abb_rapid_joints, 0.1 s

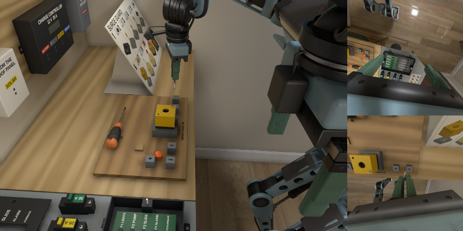R joints 137 47 -105 115 -81 83 53, 461 -208 143, 2 0 -100, 22 -97 1, 8. L joints 32 121 28 121 133 -97 41, 327 350 351, 0 0 -100, 0 100 0, 110. Torso joints 384. Base. Camera 468 561 578, -1 -79 -62, -100 -1 2
T_ROB_R: MoveAbsJ [136.6,46.8,-105.5,115.4,-80.9,82.7,53.4], vmax, fine, tool0;
T_ROB_R: g_MoveTo 7.8;
T_ROB_L: MoveAbsJ [32.1,121.0,27.9,120.7,132.8,-97.4,40.6], vmax, fine, tool0;
T_ROB_L: g_MoveTo 110.0;
Set_torso [384.3];
Set_base [0.0,0.0,0.0];

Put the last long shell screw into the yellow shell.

T_ROB_R: MoveAbsJ [136.4,43.5,-102.5,112.9,-79.1,84.5,31.8], vmax, fine, tool0;
T_ROB_R: g_MoveTo 0.0;
Set_base [0.0,-0.2,0.0];
